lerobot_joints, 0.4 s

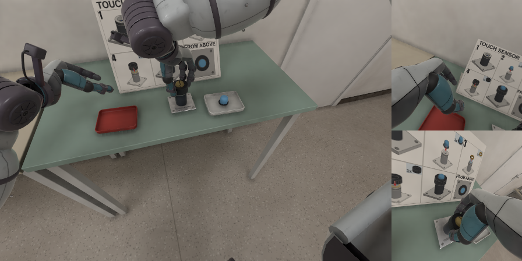R joints 150 41 -119 122 72 -96 133, 684 -196 81, 0 0 -100, 56 -83 0, 46, tips 22 23 153, 30 89 154, 5 90 153. L joints 76 37 -37 125 32 -70 92, 755 29 124, 26 -73 -64, -95 -31 -2, 32, tips 21 -22 153, 21 -95 154, 8 -54 93. Torso joints 280. Base. Camera 244 -33 441, 54 -28 -79, -46 -89 0
{"right_j1.pos": 150.1, "right_j2.pos": 41.5, "right_j3.pos": -118.7, "right_j4.pos": 121.6, "right_j5.pos": 71.7, "right_j6.pos": -95.6, "right_j7.pos": 133.4, "right_grip.pos": 38, "right_thumb_x.pos": 21.7, "right_thumb_y.pos": 23.5, "right_thumb_z.pos": 152.7, "right_index_x.pos": 30.0, "right_index_y.pos": 89.5, "right_index_z.pos": 154.0, "right_middle_x.pos": 5.4, "right_middle_y.pos": 89.7, "right_middle_z.pos": 153.2, "left_j1.pos": 75.8, "left_j2.pos": 37.1, "left_j3.pos": -36.9, "left_j4.pos": 124.7, "left_j5.pos": 32.3, "left_j6.pos": -70.4, "left_j7.pos": 92.5, "left_grip.pos": 27, "left_thumb_x.pos": 21.0, "left_thumb_y.pos": -21.8, "left_thumb_z.pos": 152.9, "left_index_x.pos": 21.4, "left_index_y.pos": -94.6, "left_index_z.pos": 154.2, "left_middle_x.pos": 8.5, "left_middle_y.pos": -54.4, "left_middle_z.pos": 92.7, "t1.pos": 280.3, "forward.pos": 0.0, "left.pos": 0.0, "turn_left.pos": 0.0}

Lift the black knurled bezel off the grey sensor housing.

{"right_j1.pos": 150.1, "right_j2.pos": 55.9, "right_j3.pos": -118.1, "right_j4.pos": 128.6, "right_j5.pos": 56.8, "right_j6.pos": -69.7, "right_j7.pos": 87.2, "right_grip.pos": 26, "right_thumb_x.pos": 22.4, "right_thumb_y.pos": 40.6, "right_thumb_z.pos": 149.8, "right_index_x.pos": 29.8, "right_index_y.pos": 78.9, "right_index_z.pos": 152.8, "right_middle_x.pos": 5.5, "right_middle_y.pos": 86.2, "right_middle_z.pos": 152.5, "left_j1.pos": 75.7, "left_j2.pos": 37.1, "left_j3.pos": -36.9, "left_j4.pos": 124.6, "left_j5.pos": 32.2, "left_j6.pos": -70.4, "left_j7.pos": 92.5, "left_grip.pos": 27, "left_thumb_x.pos": 21.2, "left_thumb_y.pos": -21.0, "left_thumb_z.pos": 153.0, "left_index_x.pos": 21.3, "left_index_y.pos": -94.7, "left_index_z.pos": 154.3, "left_middle_x.pos": 8.4, "left_middle_y.pos": -54.7, "left_middle_z.pos": 93.3, "t1.pos": 280.5, "forward.pos": 0.1, "left.pos": 0.0, "turn_left.pos": 0.0}
